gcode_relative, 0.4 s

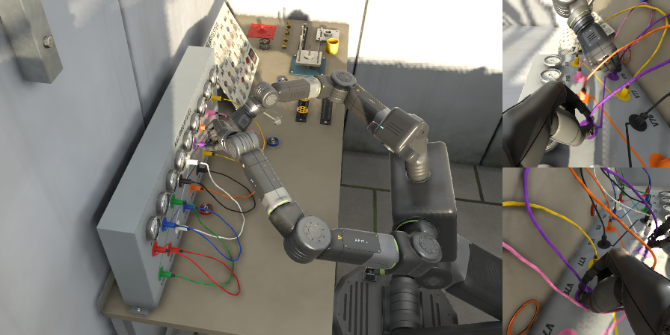R 730 -178 74, 77 -8 -64, 4 100 -7, 3, tips 13 34 124, 17 58 126, 7 46 62, -10 43 56, -22 42 51. L 728 -19 190, 75 -9 -65, -1 99 -14, 2, tips 13 -34 124, 16 -59 125, 7 -45 62, -10 -43 56, -22 -42 51. Base. Camera 400 1030 1182, 13 -69 -71, -98 -18 0

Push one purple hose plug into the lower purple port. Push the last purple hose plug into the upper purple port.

T1 G91 G1 X11.6 Y-1.2 Z-0.2 A0.0 B0.0 C0.0 S0.3
T1 M100 (thumb) 0.5 4.4 -1.6
T1 M100 (index) 0.4 -4.4 -1.9
T2 G91 G1 X11.9 Y2.3 Z-0.6 A-0.5 B0.1 C0.4 S0.0
T2 M100 (thumb) 0.1 -3.9 -1.9
T2 M100 (index) 1.5 4.1 -2.1
M100 (base) -0.3 -0.1 0.0
